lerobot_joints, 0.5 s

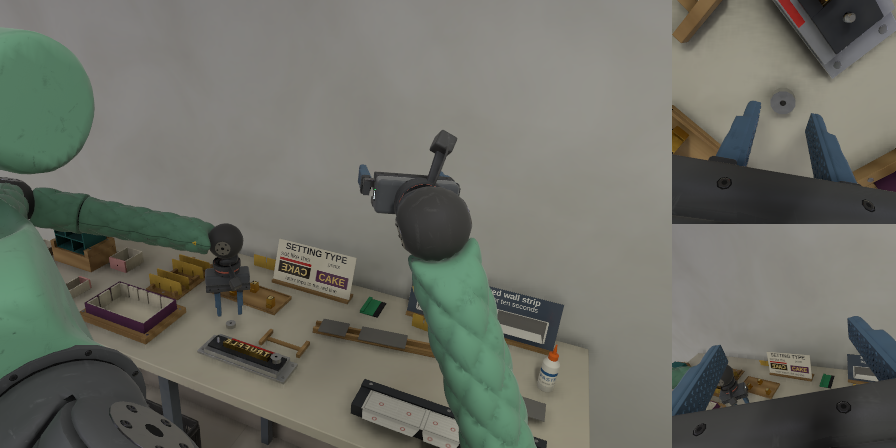R joints 45 25 -15 141 -126 72 22, 618 -67 592, 64 77 -7, 76 -64 -5, 110. L joints 44 73 -63 116 -109 79 100, 609 456 58, 0 0 -100, -85 52 0, 42. Torso joints 766. Camera 24 -533 859, 63 65 -43, 73 -68 4
{"right_j1.pos": 44.7, "right_j2.pos": 25.5, "right_j3.pos": -15.1, "right_j4.pos": 140.8, "right_j5.pos": -126.3, "right_j6.pos": 72.2, "right_j7.pos": 22.2, "right_grip.pos": 100, "left_j1.pos": 44.0, "left_j2.pos": 73.4, "left_j3.pos": -63.2, "left_j4.pos": 116.2, "left_j5.pos": -109.2, "left_j6.pos": 79.2, "left_j7.pos": 100.3, "left_grip.pos": 39, "t1.pos": 766.2}

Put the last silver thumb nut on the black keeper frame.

{"right_j1.pos": 44.7, "right_j2.pos": 25.5, "right_j3.pos": -15.1, "right_j4.pos": 140.8, "right_j5.pos": -126.3, "right_j6.pos": 72.2, "right_j7.pos": 22.1, "right_grip.pos": 100, "left_j1.pos": 42.2, "left_j2.pos": 72.2, "left_j3.pos": -63.7, "left_j4.pos": 114.4, "left_j5.pos": -111.0, "left_j6.pos": 77.4, "left_j7.pos": 105.4, "left_grip.pos": 39, "t1.pos": 766.2}
